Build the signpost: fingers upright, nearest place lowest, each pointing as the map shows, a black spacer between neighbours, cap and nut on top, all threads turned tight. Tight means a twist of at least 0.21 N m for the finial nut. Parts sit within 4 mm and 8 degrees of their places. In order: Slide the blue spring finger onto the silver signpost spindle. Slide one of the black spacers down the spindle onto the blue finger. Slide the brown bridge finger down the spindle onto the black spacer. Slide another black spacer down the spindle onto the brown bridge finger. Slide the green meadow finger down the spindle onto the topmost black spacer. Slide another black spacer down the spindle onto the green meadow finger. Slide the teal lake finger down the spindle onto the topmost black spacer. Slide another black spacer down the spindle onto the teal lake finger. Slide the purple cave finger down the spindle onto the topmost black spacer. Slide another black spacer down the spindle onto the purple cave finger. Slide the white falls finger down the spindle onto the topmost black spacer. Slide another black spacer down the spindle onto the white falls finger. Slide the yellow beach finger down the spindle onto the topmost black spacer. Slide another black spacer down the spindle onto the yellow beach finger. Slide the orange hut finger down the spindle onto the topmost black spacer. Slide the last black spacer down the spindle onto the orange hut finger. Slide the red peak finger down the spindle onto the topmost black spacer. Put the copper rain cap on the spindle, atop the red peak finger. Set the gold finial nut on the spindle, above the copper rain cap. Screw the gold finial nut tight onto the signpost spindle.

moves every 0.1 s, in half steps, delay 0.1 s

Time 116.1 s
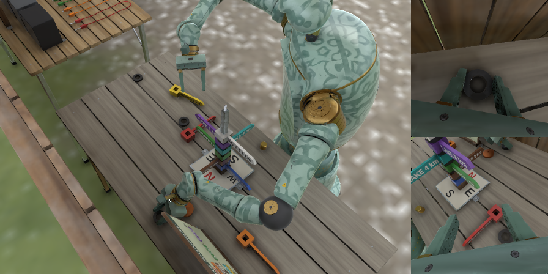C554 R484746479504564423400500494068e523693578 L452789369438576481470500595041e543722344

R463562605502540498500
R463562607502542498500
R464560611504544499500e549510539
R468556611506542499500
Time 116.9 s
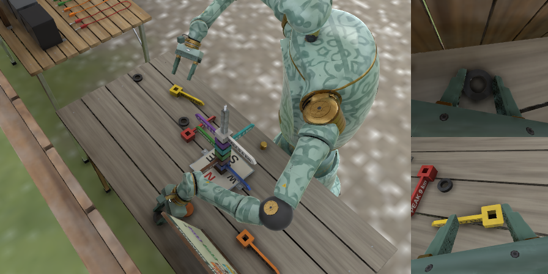C554 R470771525462567436415501552068e544702596 L452789369438576481470500595041e543722343

R500504510502504500500
hold
hold
R500498498 L500472500
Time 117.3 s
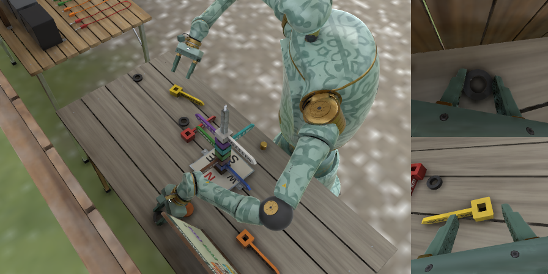C554 R469773529459567439417500556068e545702596 L452789369438576481470500595041e543722343

L502442500500500502500
L507412505499504508500
L512392510497508517500
L521382517495516529500
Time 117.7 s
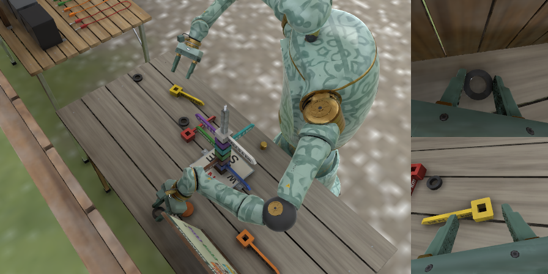C554 R469773528459567439417500556068e545702596 L452777369436574481471499596041e545718341

L528384522495526541500
L534392523498536547500
L540400522500544547500
L541412518501550542500
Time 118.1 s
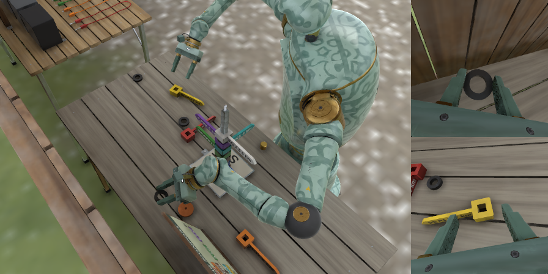C554 R469773528459567439417500556068e545702596 L458753373416553492490498599041e559710333

L542424509500552536500
L539436504499552529500
L535446500497550521500
L528464497496538513500
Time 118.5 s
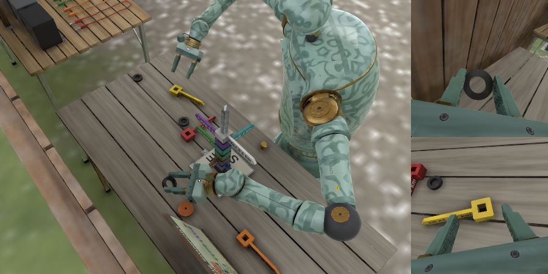C554 R469773528459567439417500556068e545702596 L467735376408528526527501596041e578701329

L524476496497528509500
Re502500500 L522474496497530507500e527522502
L526464498495536507500
L536452500493546507500
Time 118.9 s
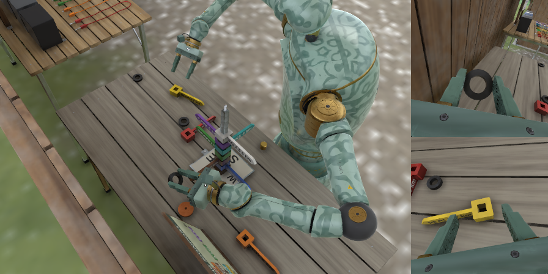C554 R469773528459567439417500556068e545702596 L472729376415522548550506586041e586701329

L545440505493554505500
L553428516488560502500
L559424529484558499500
L560418547479552493500
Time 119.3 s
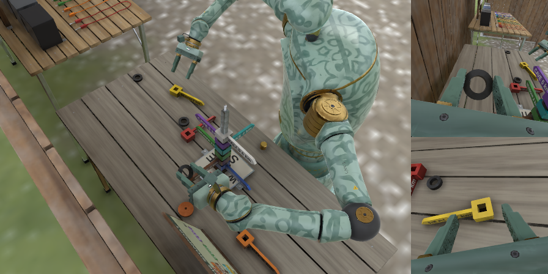C554 R469773528459567439417500556068e545702596 L482717377438524575579513560041e587701329

L561414563476544488500
L559418577473534482500
L555422586471526483500
L551428591469520483500
